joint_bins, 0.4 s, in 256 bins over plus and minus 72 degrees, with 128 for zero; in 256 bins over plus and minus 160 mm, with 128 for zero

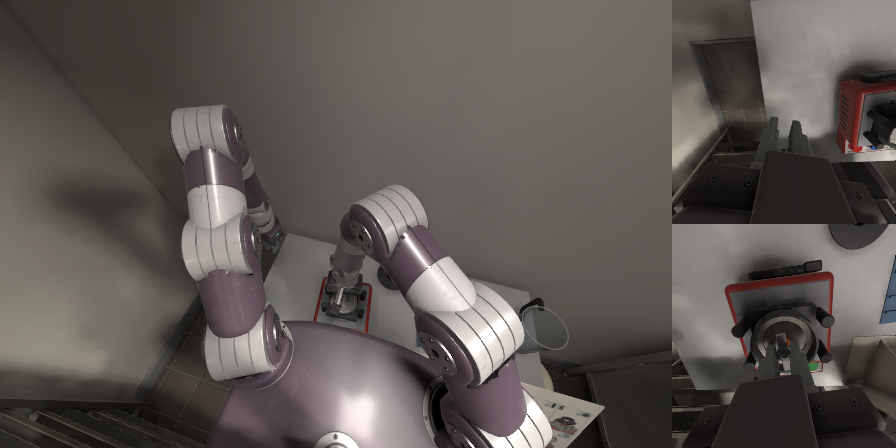R joints -49 42 22 104 -1 12 40, 294 77 193, 0 -1 -100, 16 -99 1, 19. L joints 26 41 3 121 -1 14 -39, 368 341 251, 0 0 -100, -24 -97 0, 17. Torso joints 899. Base. Camera 13 23 965, 57 16 -81, 28 -96 0

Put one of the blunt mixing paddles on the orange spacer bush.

128 131 129 126 128 126 128 1 128 128 128 128 128 128 128 47 128 128 128 128
